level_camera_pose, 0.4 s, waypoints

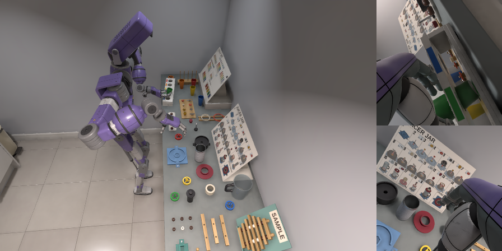R -46 877 795, 0 100 0, 100 0 9, 96, tips 15 -12 123, 21 106 124, 4 106 125, -13 107 122. L -123 1140 1474, 86 13 49, -50 5 87, 48, tips 15 -15 125, 24 -78 126, 6 -78 126, -10 -40 66. Base. Camera 2070, 3 72 69, 100 -4 0
R488719449500600500600500509096t500500500i500500500m500500500r500500500 L469785618586513549450505587048t500500500i500500500m500500500r500500500 B500500500

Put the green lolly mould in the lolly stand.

L470783619584526548450505586056t500504500i500496500m500496500
